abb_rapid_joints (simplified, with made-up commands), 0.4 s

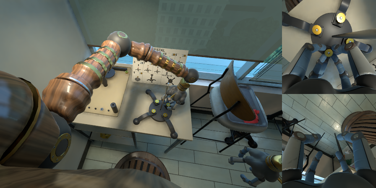R joints 107 89 -128 135 60 -65 -55, 304 -500 933, 0 0 -100, 0 100 0, 80, tips 0 -50 179, 50 0 179, 0 50 179, -50 0 179. L joints 8 83 -114 88 93 -81 7, 557 -40 930, -20 23 -95, -27 92 28, 32, tips 0 26 179, 26 0 179, 0 -26 178, -24 1 177. Torso joints 470. Base. Camera 102 18 1701, 52 17 -84, 31 -95 0
T_ROB_R: MoveAbsJ [107.0,88.7,-128.3,134.7,59.9,-64.9,-54.9], v10, fine, tool0;
T_ROB_R: g_MoveTo 79.6;
T_ROB_R: Set_thumb [0.0,-49.7,179.2];
T_ROB_R: Set_index [49.5,0.0,179.1];
T_ROB_R: Set_middle [0.0,49.5,179.1];
T_ROB_R: Set_ring [-49.5,0.0,179.1];
T_ROB_L: MoveAbsJ [8.1,82.5,-113.8,87.7,92.6,-80.9,7.4], v10, fine, tool0;
T_ROB_L: g_MoveTo 32.0;
T_ROB_L: Set_thumb [0.0,25.9,178.9];
T_ROB_L: Set_index [26.5,-0.5,179.3];
T_ROB_L: Set_middle [0.2,-25.7,178.3];
T_ROB_L: Set_ring [-24.0,0.6,177.3];
Set_torso [470.0];
Set_base [0.0,0.0,0.0];

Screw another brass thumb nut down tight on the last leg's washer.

T_ROB_R: g_MoveTo 79.4;
T_ROB_R: Set_thumb [0.0,-49.6,179.2];
T_ROB_R: Set_index [49.6,0.0,179.2];
T_ROB_R: Set_middle [0.0,49.6,179.2];
T_ROB_R: Set_ring [-49.6,0.0,179.2];
T_ROB_L: MoveAbsJ [7.7,84.1,-114.2,88.1,94.2,-80.3,34.1], v30, fine, tool0;
T_ROB_L: g_MoveTo 33.9;
T_ROB_L: Set_thumb [0.0,26.9,178.9];
T_ROB_L: Set_index [26.0,-0.5,179.3];
T_ROB_L: Set_middle [0.2,-26.8,179.3];
T_ROB_L: Set_ring [-26.0,0.6,178.3];
Set_base [-0.1,0.0,0.0];
